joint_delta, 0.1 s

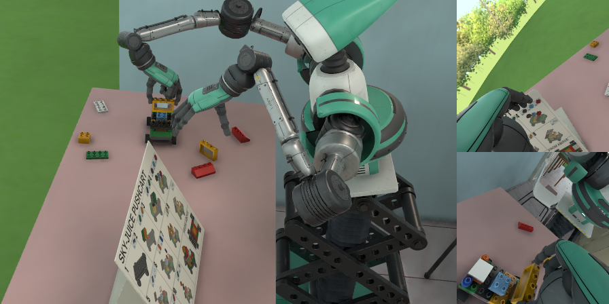R joints 119 18 -112 56 129 -115 -147, 551 -150 137, 1 0 -100, -100 -8 -1, 40, tips 15 8 124, 15 80 125, 6 45 63, -10 43 55, -22 42 50. L joints 119 81 -59 130 92 -98 48, 416 269 321, 0 0 -100, -100 0 0, 96, tips 15 12 123, 21 -106 124, 4 -106 125, -12 -107 122, -28 -104 102. Torso joints 140. Base. Camera 349 1708 1251, 0 -82 -57, -100 -6 8

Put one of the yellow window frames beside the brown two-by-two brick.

R500510492514492510492485t501518498i502482497m500499501r500500500l500500500 L502500501500501498500500 B500500500
